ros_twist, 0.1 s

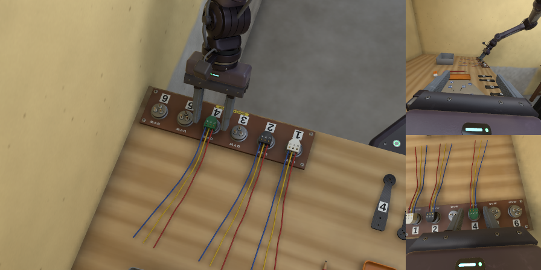R 300 -547 40, 54 5 -84, 8 -100 0, 45. L 455 97 182, -8 -99 -7, -100 8 3, 110. Camera 803 -270 1172, -37 -22 -90, -40 92 -6

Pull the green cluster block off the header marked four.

right_twist: {linear: {x: 0.001, y: 0.001, z: -0.026}, angular: {x: 0.00, y: 0.00, z: 0.00}}
right_gripper: {position: 0.045}
left_twist: {linear: {x: 0.000, y: 0.000, z: 0.000}, angular: {x: 0.00, y: 0.00, z: 0.00}}
left_gripper: {position: 0.110}
